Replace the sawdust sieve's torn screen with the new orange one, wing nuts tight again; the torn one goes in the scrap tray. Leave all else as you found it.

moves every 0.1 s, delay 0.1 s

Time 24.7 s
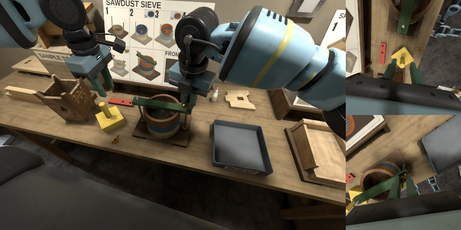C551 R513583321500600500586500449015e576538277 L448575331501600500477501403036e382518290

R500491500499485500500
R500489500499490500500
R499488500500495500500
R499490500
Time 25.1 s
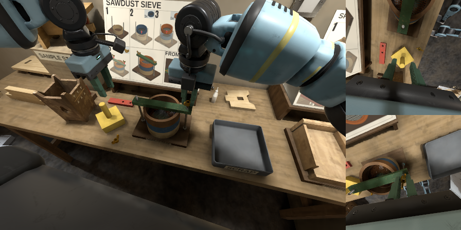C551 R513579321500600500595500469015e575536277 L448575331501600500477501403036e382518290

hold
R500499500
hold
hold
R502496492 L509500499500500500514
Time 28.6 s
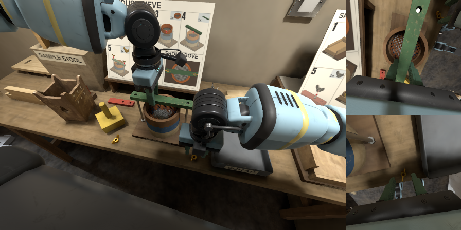C551 R519608293500600500597500477042e593553271 L485581327501600501477501403027e412512305

R498455500499501500500 L477470503
R496454502500503500500 L462482504
R490459508500509500500 L451494505
R482468517500519500500 L447498507e459513483
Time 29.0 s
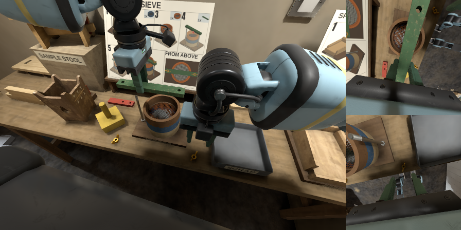C551 R519588293500600500597501475042e592542272 L475570328501600501477501403027e403508300

R475480525499528499500 L447500507e461516482
R471490531499532500500 L447501508e464515480
R470500532500533500500 L449501507e468515480
R470506532501534500500 L453500506e472516481
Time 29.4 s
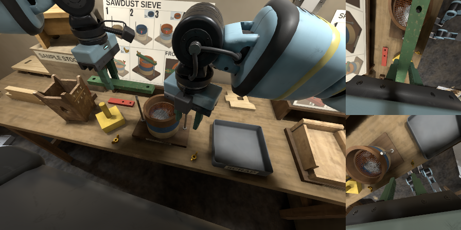C551 R509578303500600499581500442042e580535276 L452569332501600500477501403027e385515292

R476518524501526500500 L462500505
R487535513501514500500 L472500504
R497540506501505500500 L484500502
R501530502 L494500501
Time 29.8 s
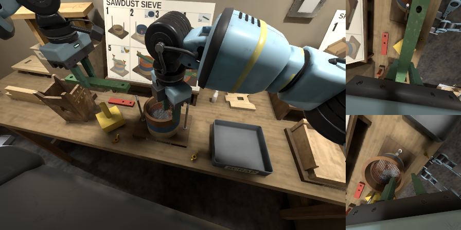C551 R499586313500600499553499416042e568538279 L435570334501600500477501403027e376520285

R501517500
R500507500
hold
hold
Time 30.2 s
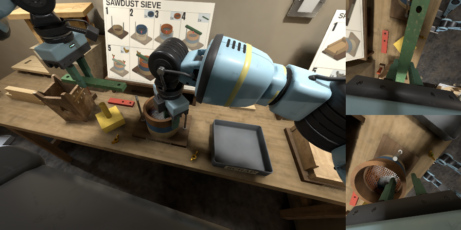C551 R499594314500600500553500415042e568543279 L433570334501600501477501403027e375521284

hold
R500500499500500500460
R500500499500500500460
R500500500500500500462
hold
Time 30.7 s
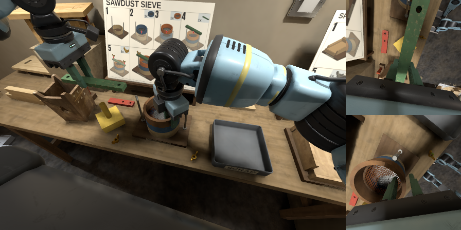C551 R499594314500600500553500415024e568543279 L433570334501600500477501403027e375521284

hold
hold
R500495500
R499485500
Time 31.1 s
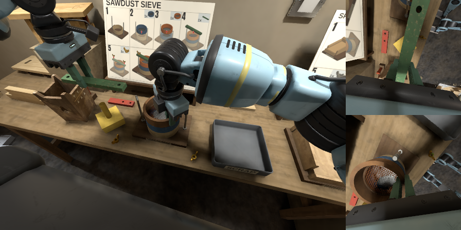C551 R499594314500600500553500415009e568543279 L433570334501600500477501403027e375521284

R499473500
R499463500
R503457499
R511458497
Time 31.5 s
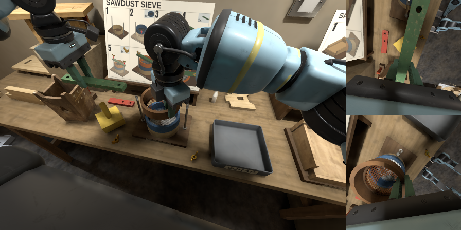C551 R499581314500600500553500415009e567537279 L433570334501600500477501403027e375521284

R525469493
R540485487e540492491
R549496484e549498487
R550500482500499500500e550500483
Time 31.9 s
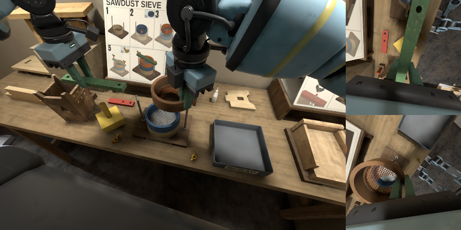C551 R512570309500600500553500415009e577530276 L433570334501600500477501403027e375521284

R550500482e549493478
R549499484499499500500e546490475
R548499485
R549501484
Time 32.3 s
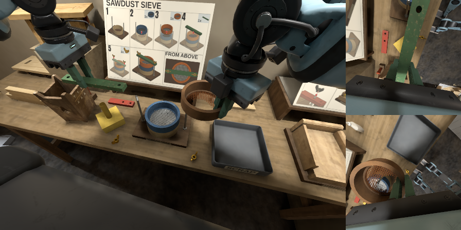C551 R533570302500600500554500416009e598528267 L433570334501600500477501403027e375521284

R550501484500499500500
R550501483
R547507484
R543518485
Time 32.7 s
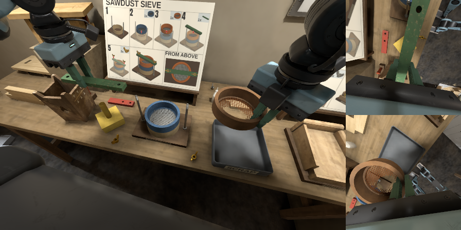C551 R555571295499600500555501417009e616531254 L433569334501600501477501403027e374521284

R533530489500499499500e523516473
R521542493e514517482
R509548497
R503547499
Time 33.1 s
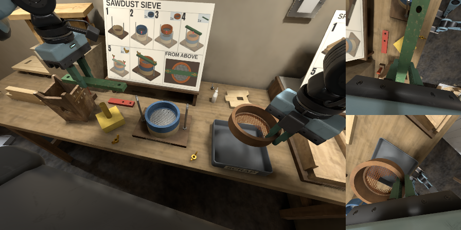C551 R567583291500600500556500417009e626538242 L433570334501600501477501403027e374521284

R500538501
R499526500
R500515500
R500506500
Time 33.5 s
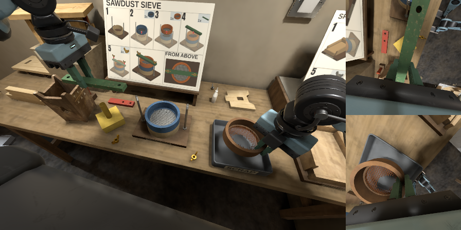C551 R568601290500600500556500417009e627547241 L433570334501600500477501403027e375521284

hold
hold
hold
R500507500
R501515499
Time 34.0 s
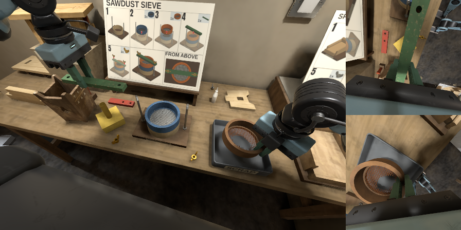C551 R568602290500600500556500417009e627547241 L433570334501600500477501403027e375521284

R501522498
R500524498
R500520499
R500514500
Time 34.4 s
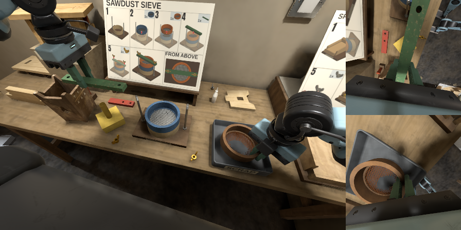C551 R568611290500600500556500417009e627552241 L433570334501600500477501403027e375521284

hold
R500502500
hold
hold
R500500500500500500533
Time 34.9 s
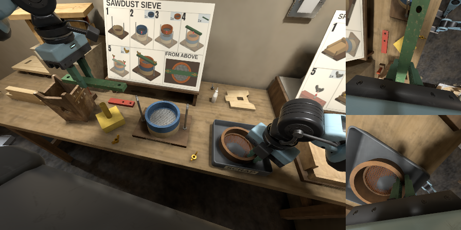C551 R568614290500600500556500417009e627554241 L433570334501600501477501403027e375521284

hold
hold
hold
hold
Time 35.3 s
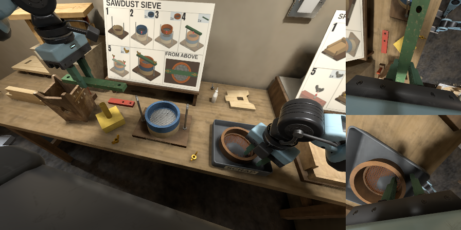C551 R568615290500600500556500417036e627554240 L433570334501600500477501403027e375521284

hold
R500495500
R500486500e501490501
R500474500
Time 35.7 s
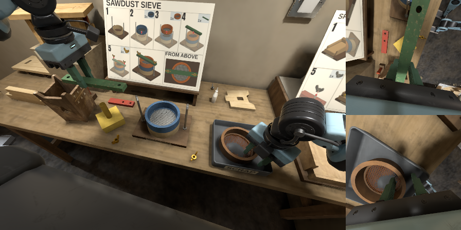C551 R568613290500600500556500417042e627553240 L433570334501600500477501403027e375521284

R501463500
R505458499500502500500
R513458496499504500500
R524466491499508500500
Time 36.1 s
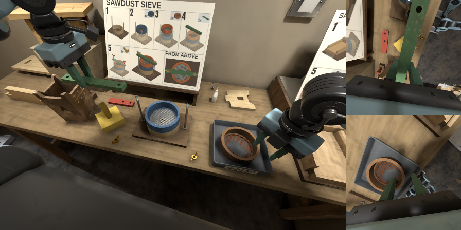C551 R569599290500600501555500416042e628546240 L433570334501600500477501403027e375521284

R536478486500512500500
R545489482500514500500e519494458
R550496480500515500500e518498453
R550501479500515500500e514501453
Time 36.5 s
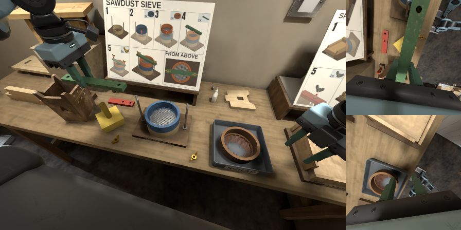C551 R586588283500600500538500408042e635541226 L433570334501600500477501403027e374521284

R550503479499515500500e511501454
R550501480500516500500
R550501480500516500500
R550500480500516499500
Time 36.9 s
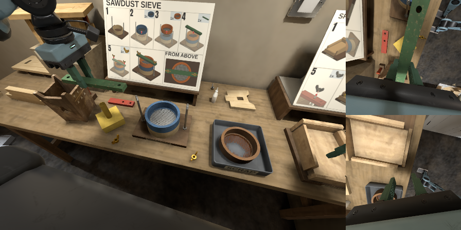C551 R606589275499600500518500402042e640542206 L433570334501600500477501403027e375521284

R549499482500516499500
R550499484500516500500
R549500486499515500500
R551500488499516500500
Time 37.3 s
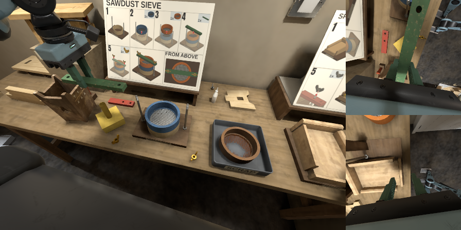C551 R628588267499600501494501400042e640542191 L433570334501600501477501403027e375521284

R551500488500516499500
R550501488500515499500
R551501489500515499500
R551503491500515499500
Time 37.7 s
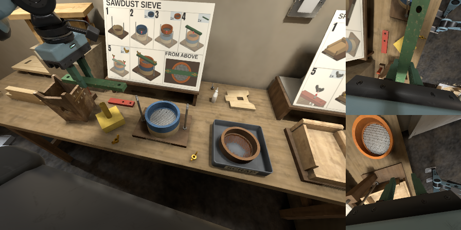C551 R653589261499600500467500406042e640543185 L433570334501600501477501403027e375521284

R551508492500515500500
R544517493500513500500
R532529495500510499500
R518532496500506499500
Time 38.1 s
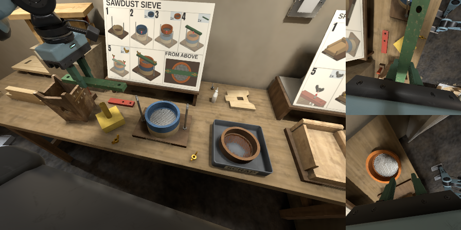C551 R671592257499600500450500413042e640543187 L433570334501600501477501403027e375521284

R506526499
R500516501
hold
hold
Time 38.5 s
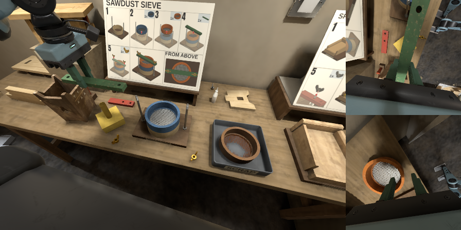C551 R676604256500600500445500416042e640545188 L433570334501600500477501403027e375521284

hold
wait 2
R500507501
R499514502
R499519503
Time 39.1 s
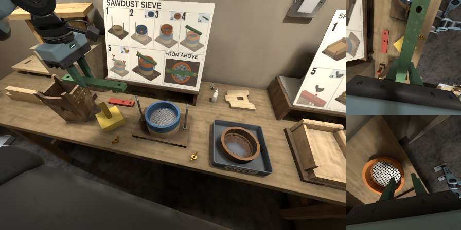C551 R676605256500600500445500416042e640545188 L433570334501600501477501403027e375521284

R500522502
R500519501
R500513500
R500507500
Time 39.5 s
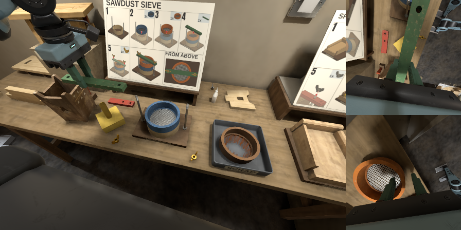C551 R676613257500600500445500416042e640547190 L433570334501600500477501403027e375521284

hold
hold
hold
R500500500500500500460
R500500500500500500460
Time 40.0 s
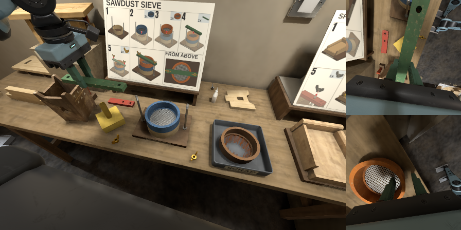C551 R676615257500600500445500416042e640547190 L433570334501600500477501403027e375521284

R500500500500500500463
hold
hold
hold
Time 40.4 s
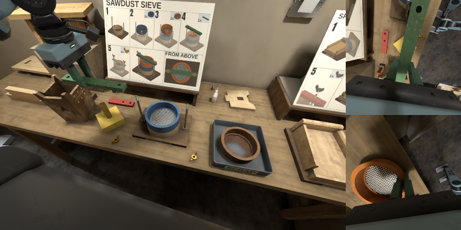C551 R676615257500600500445500416007e640547190 L433570334501600500477501403027e375521284

R500494500
R500485500
R501472500
R501458500
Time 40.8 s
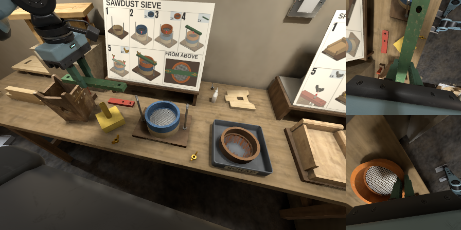C551 R676612257500600500445500416007e640547190 L433570334501600500477501403027e374521284

R500450500
R499448501
R498447501
R496447501
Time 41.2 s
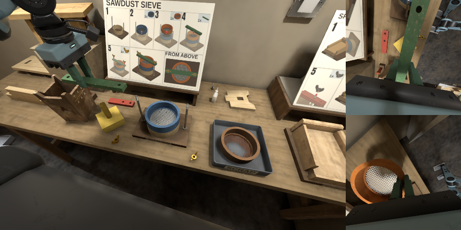C551 R676592257500600500445500416007e640544189 L433570334501600501477501403027e375521284

R488451501500498500500
R477454503500496500500
R466464503500494500500
R456477503500492500500
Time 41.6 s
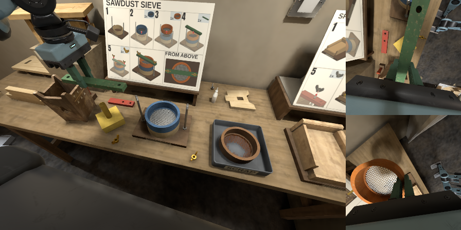C551 R670570258500600501448500415007e640541192 L433570334501600500477501403027e375521284

R450488504500491500500
R447496506499491501500e500498498
R445499508499491501500e500496502 Le500498499
R445500511500491501500
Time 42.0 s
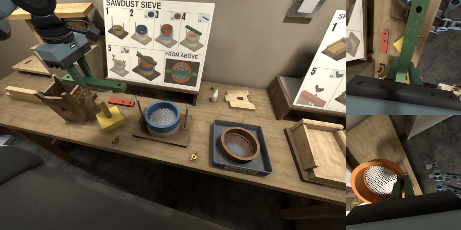C551 R653563260501600500458501409007e640540190 L433570334501600500477501403027e375521284

R447501514501491501500
R449503516500490501500
R449504518500490501500
R448504519500491501500
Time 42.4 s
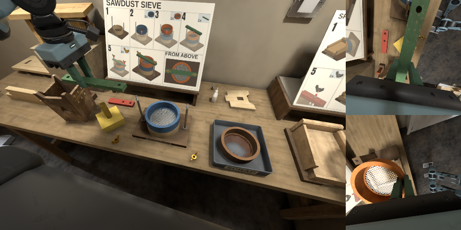C551 R629563265501600500471500404007e640539196 L433570334501600500477501403027e375520284

R448504520500491501500e498497534
R448503519500490501500e495495537
R450502518500490500500e492496539
R452503518501491500500e490492538
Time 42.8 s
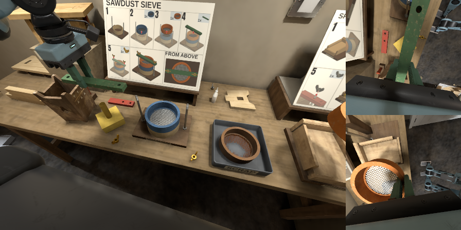C551 R604565274500600500487500401007e639538211 L433570334501600500477501403027e375520284

R451503519501491501500e488489538
R450502520500490501500e483488541 Le500503501
R450502521500490500500e480485541
R449502521500491500500e477486541
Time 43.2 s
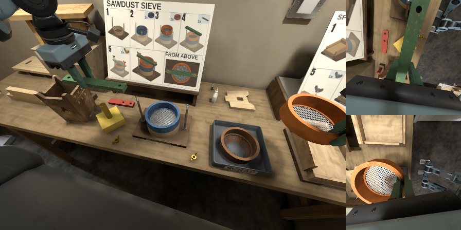C551 R582566282500600500501500400007e633534229 L433570334501600501477501403027e375521284

R450502519501491501500e473489540
R450502518501491501500
R450501518501491500500
R450502519500490500500
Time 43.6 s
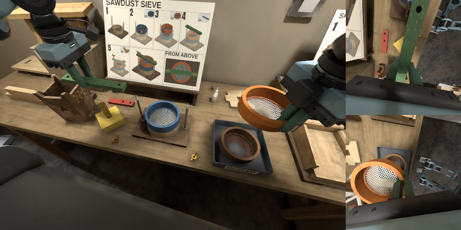C551 R563567290500600500514500401007e621528247 L433570334501600500477501403027e375521284

R450503519500490500500 L500500500
R450503519501491501500e460496531
R450503519501491501500e458496528
R450503519501490500500e455497526
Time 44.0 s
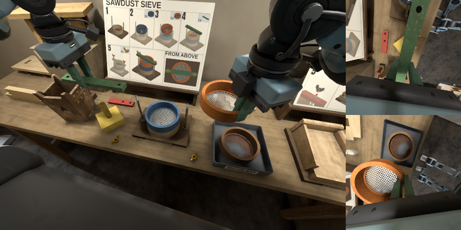C551 R538568299500600499530499405007e604527263 L433570334501600500477501403027e375521284

R451504519500490500500
R451504519500491501500
R452504518501491501500
R454502517501491500500
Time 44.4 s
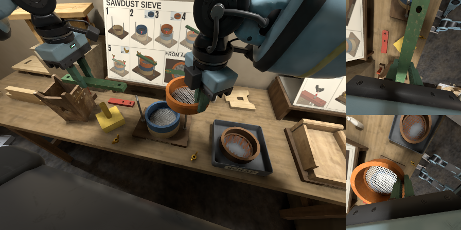C551 R516570308500600499543499410007e583527274 L433570334501600500477501403027e375521284

R463504513501493500500
R478509508
R491509504501499501500
R498504502
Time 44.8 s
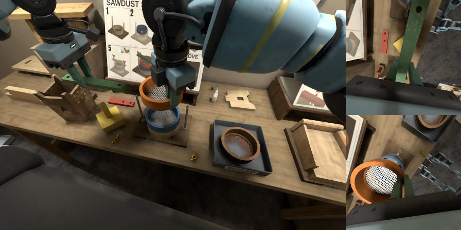C551 R500572313500600500552499415007e567528278 L433570334501600500477501403027e375521284

R500500501500499500500
R500500500
hold
hold
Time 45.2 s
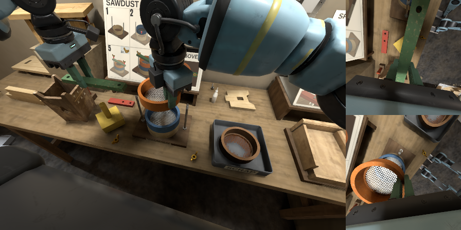C551 R499574314500600500553500415007e566529278 L433570334501600500477501403027e375521284

hold
hold
R501507499
R501517499
R501528499
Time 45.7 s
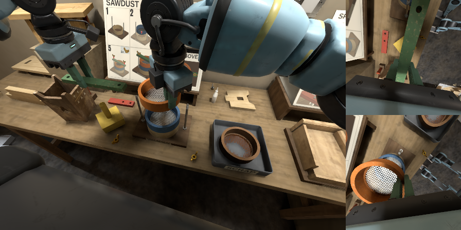C551 R499575314500600500553500415007e567530278 L433570334501600501477501403027e375521284

R501533499
R501532500
R500526501
R500520501
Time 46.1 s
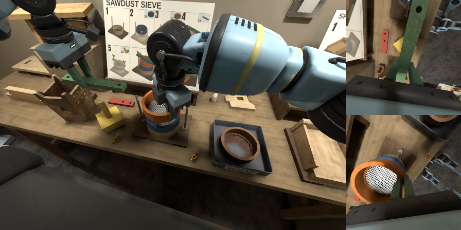C551 R499588313500600500553500415007e568537279 L433570334501600500477501403027e375521284

R500514500
R500507500
hold
hold
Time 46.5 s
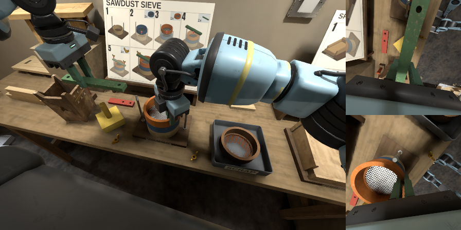C551 R499594314500600500553500415007e568540279 L433570334501600500477501403027e375521284

R500501500500500500531
hold
hold
hold
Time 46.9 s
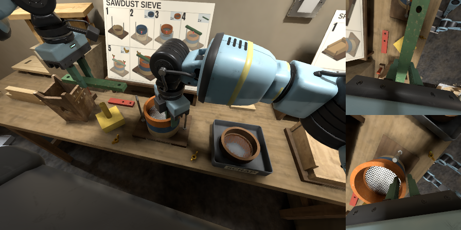C551 R499595314500600500553500415030e568540279 L433570334501600500477501403027e375521284

hold
hold
R500494500 L504500500
R500485500 L512501499
R500474500 L523502497
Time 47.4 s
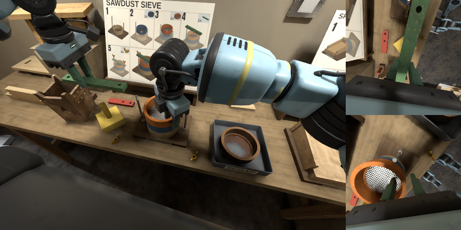C551 R499594314500600500553500415038e568540279 L434570334501600501478501403027e375521284

R500465499 L534503495
R506466492500494500500 L542503494
R517475482500482500500 L546503493
R526487474500474500500 L547502493e531489520
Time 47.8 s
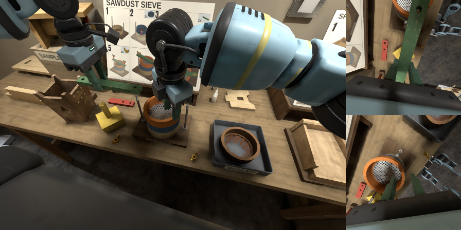C551 R500581312500600500556500417038e570533278 L447571332500600500477500403027e383516290

R530495469500470500500 L548501493e533492520
R530505468499468500500 L547501494
R529516468499469499500e534510489 L546501495
R523529475499476500500e528515490 L542505495
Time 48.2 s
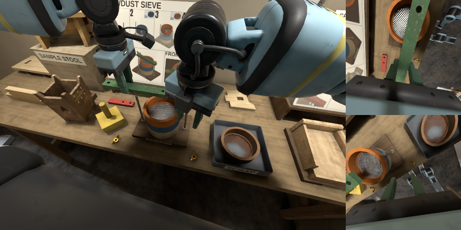C551 R512578300500600500586501449038e585533274 L468572329500600500478501403027e398511299

R513543487499486500500 L537511495
R505549496500494500500 L526515497
R501548499 L512515499
R500541500 L503512499
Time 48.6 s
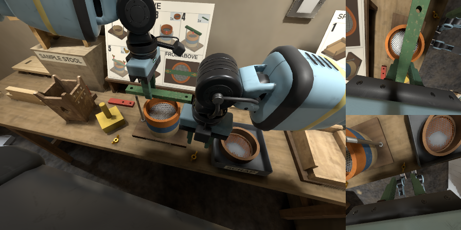C551 R519595293500600500596500472038e593543271 L484576327500600500477500403027e411510304

R500529500
R500517499
hold
hold
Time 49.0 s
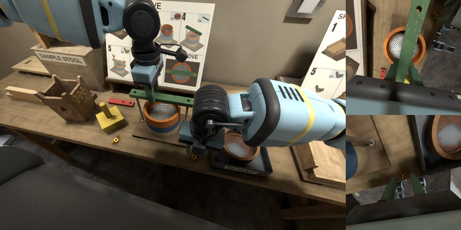C551 R519608293500600500596500472038e593550271 L485579327501600500477501403027e412511305

hold
hold
hold
R500506500 L500502501
R500513500 L500504501
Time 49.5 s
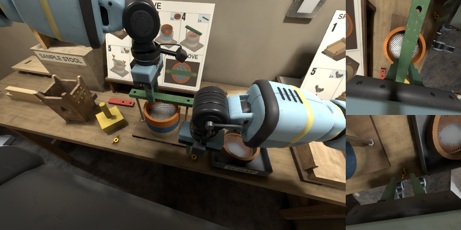C551 R519609293500600500596500472038e593550271 L485579327501600501477501403027e412511305

R500518500 L500505501
R500519500 L499504501
R500517500 L499504500
R500513500 L500504499
